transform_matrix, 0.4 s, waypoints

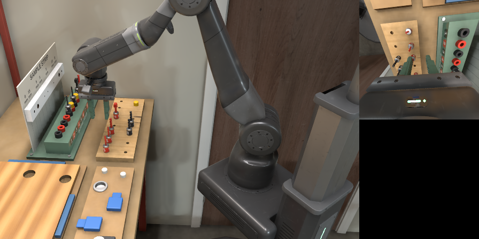R 475 314 973, 1 0 -100, 60 80 0, 36. Camera -431 684 1615, 65 -51 -56, -59 -81 5
matrix: -0.798 0.602 0.005 0.475 0.602 0.798 0.002 0.314 -0.003 0.005 -1.000 0.973; gripper: 0.036

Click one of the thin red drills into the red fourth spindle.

matrix: -0.799 0.602 0.001 0.445 0.602 0.799 0.000 0.302 -0.001 0.001 -1.000 0.961
